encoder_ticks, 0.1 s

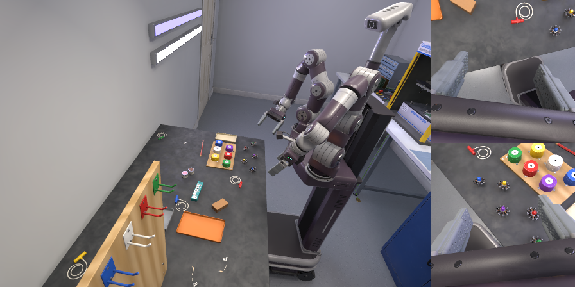R joints 48 -10 33 147 75 53 6, 274 -165 188, 51 58 -63, 79 -60 9, 94. L joints 45 -13 2 141 36 49 87, 287 279 265, 38 -24 -89, -44 -90 6, 94. Torso joints 675. Base. Camera 516 1046 860, 3 -82 -57, -99 -10 8
2599,1929,2428,3715,2900,2652,2120,94,2556,1903,2072,3655,2452,2603,3033,94,675,0,0,2048

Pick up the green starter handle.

2600,1933,2430,3712,2900,2652,2119,94,2551,1903,2072,3656,2452,2600,3036,94,675,2,6,2049
